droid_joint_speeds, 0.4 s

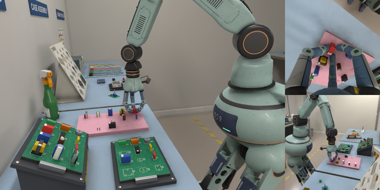R joints 29 36 113 8 25 -121, 379 -219 37, 0 0 -100, 8 100 0, 20, tips 0 -17 148, 16 9 147, -16 9 147. Torso joints 287. Base. Camera 587 687 400, -25 -92 -31, -96 27 -3

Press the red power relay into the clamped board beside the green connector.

[-0.01, -0.03, 0.01, -0.01, 0.02, 0.02, 1.00, 0.000, 0.047, -0.031, -0.056, -0.033, -0.044, 0.055, -0.032, -0.042, 0.000, 0.000, 0.000, 0.000]
